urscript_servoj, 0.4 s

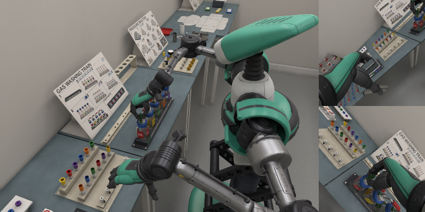R joints 98 35 -90 117 54 -80 76, 483 -14 166, 1 0 -100, 99 15 1, 6, tips 16 35 124, 24 55 126, 6 56 125, -10 41 60, -22 40 54. L joints 110 107 -75 116 105 -79 -8, 378 433 298, -1 0 -100, -94 34 1, 96, tips 15 12 123, 21 -106 124, 4 -106 125, -13 -107 122, -28 -104 102. Torso joints 238. Base. Camera 231 828 908, 15 -77 -62, -98 -18 -2
servoj([1.7094, 0.6152, -1.5634, 2.0412, 0.9479, -1.3982, 1.3261]) # right
rq_move(240) # right
set_thumb([0.016, 0.035, 0.124]) # right
set_index([0.024, 0.055, 0.126]) # right
set_middle([0.006, 0.056, 0.125]) # right
set_ring([-0.010, 0.041, 0.060]) # right
set_little([-0.022, 0.040, 0.054]) # right
servoj([1.9169, 1.8637, -1.3173, 2.0244, 1.8255, -1.3774, -0.1436]) # left
rq_move(0) # left
set_thumb([0.015, 0.012, 0.123]) # left
set_index([0.021, -0.106, 0.124]) # left
set_middle([0.004, -0.106, 0.125]) # left
set_ring([-0.013, -0.107, 0.122]) # left
set_little([-0.028, -0.104, 0.102]) # left
set_torso([0.238])
set_base([0.000, 0.000, 0.0000])

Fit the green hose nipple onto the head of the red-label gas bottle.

servoj([1.6996, 0.6149, -1.5700, 2.0430, 0.9345, -1.3934, 1.3322]) # right
rq_move(255) # right
set_thumb([0.016, 0.039, 0.123]) # right
set_index([0.024, 0.052, 0.125]) # right
set_middle([0.006, 0.055, 0.125]) # right
set_ring([-0.011, 0.041, 0.060]) # right
set_little([-0.021, 0.040, 0.054]) # right
set_base([0.000, 0.000, 0.0002])
